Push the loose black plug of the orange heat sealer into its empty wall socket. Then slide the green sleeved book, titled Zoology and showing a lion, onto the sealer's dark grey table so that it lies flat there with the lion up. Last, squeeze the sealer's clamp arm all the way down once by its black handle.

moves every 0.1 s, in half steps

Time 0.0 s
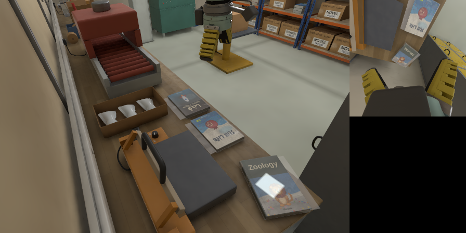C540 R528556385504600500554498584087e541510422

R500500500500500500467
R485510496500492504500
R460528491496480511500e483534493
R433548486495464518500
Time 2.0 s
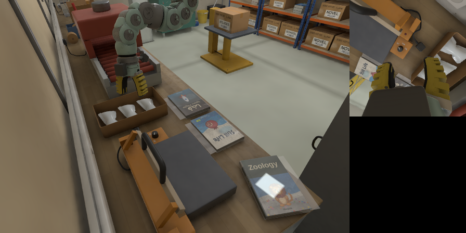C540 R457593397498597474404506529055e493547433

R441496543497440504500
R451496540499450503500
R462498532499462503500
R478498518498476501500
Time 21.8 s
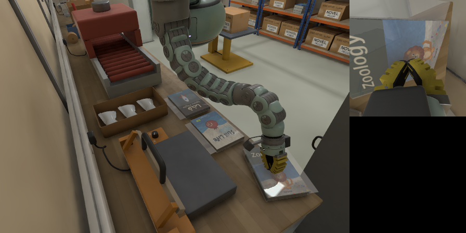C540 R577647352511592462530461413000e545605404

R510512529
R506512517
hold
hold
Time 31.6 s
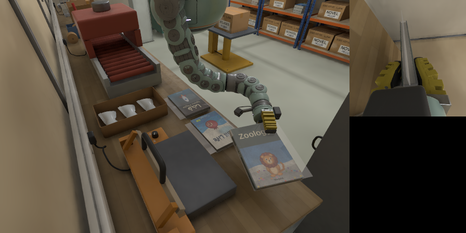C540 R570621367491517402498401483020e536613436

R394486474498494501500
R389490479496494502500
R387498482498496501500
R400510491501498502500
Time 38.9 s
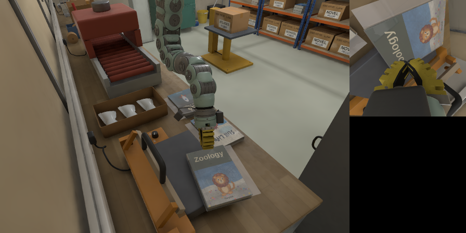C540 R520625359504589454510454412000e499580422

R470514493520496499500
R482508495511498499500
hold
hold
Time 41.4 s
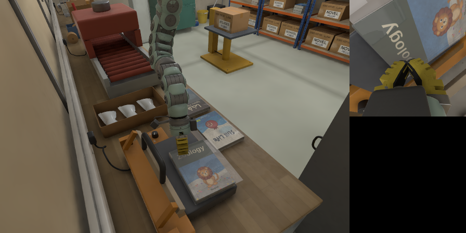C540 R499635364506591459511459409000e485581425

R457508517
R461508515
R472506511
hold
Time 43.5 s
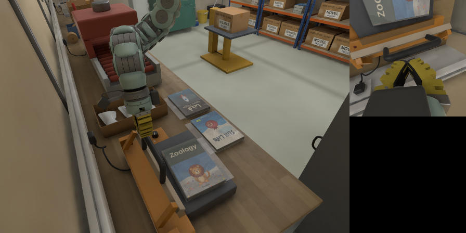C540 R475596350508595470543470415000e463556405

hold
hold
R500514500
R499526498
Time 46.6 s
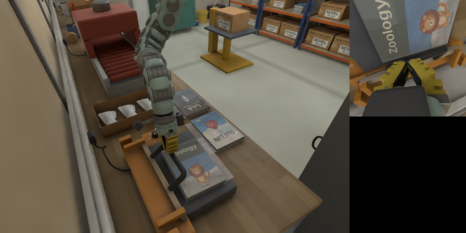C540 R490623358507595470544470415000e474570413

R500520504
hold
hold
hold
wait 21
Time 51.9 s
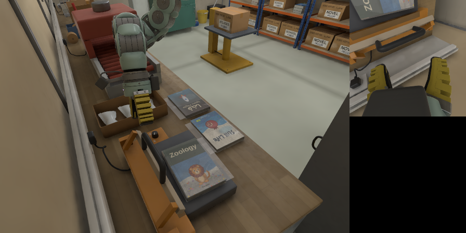C540 R474585351504588454542456420075e461554412

hold
hold
hold
hold
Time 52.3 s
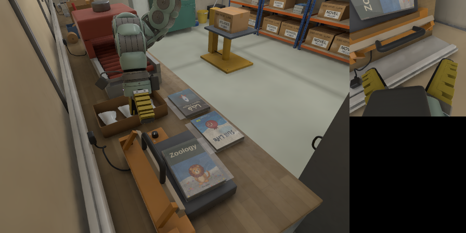C540 R474585351504588454542456420087e461554412

hold
hold
hold
hold
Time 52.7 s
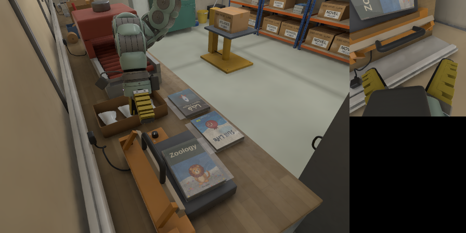C540 R474585351504588454542456420087e461554412

hold
hold
hold
hold
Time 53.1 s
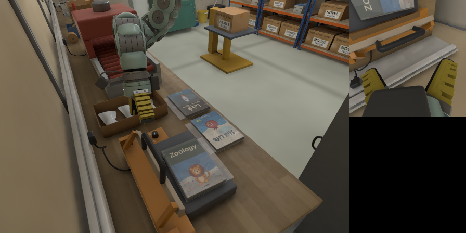C540 R474585351504588454542456420087e461554412

done
